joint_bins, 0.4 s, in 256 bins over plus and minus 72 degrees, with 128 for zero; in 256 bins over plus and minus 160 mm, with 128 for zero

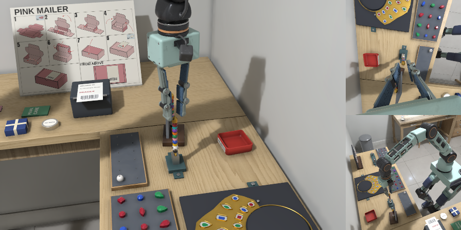R joints 6 35 20 75 -12 73 87, 596 59 167, -1 0 -100, -96 -28 1, 24. Torso joints 322. Base. Camera 404 -637 594, 22 82 -52, 96 -27 -2

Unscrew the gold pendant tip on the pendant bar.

128 129 128 130 128 125 128 44 128 128 128 128
